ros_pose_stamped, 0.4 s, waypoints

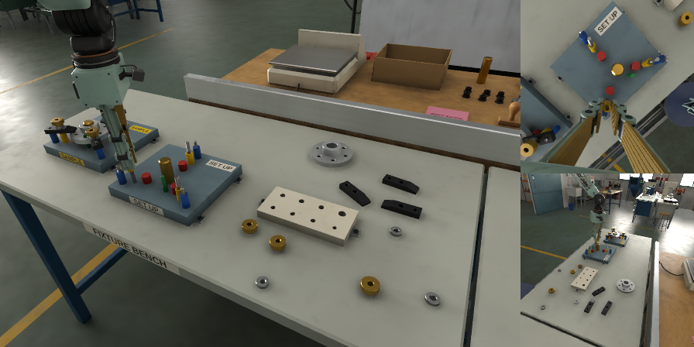R 760 477 105, -1 0 -100, -78 -62 1, 17. Base. Camera 287 -204 579, 69 43 -58, 50 -86 -5
pose: {position: {x: 0.7602, y: 0.4770, z: 0.1053}, orientation: {x: 0.900, y: -0.435, z: -0.002, w: 0.002}}
gripper: {position: 0.0174}
base: {forward: 0.0000, left: 0.0000, turn_left: 0.000}

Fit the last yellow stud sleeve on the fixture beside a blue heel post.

pose: {position: {x: 0.7603, y: 0.4770, z: 0.0662}, orientation: {x: 0.900, y: -0.435, z: -0.001, w: 0.000}}
gripper: {position: 0.0088}
base: {forward: 0.0001, left: 0.0002, turn_left: 0.000}
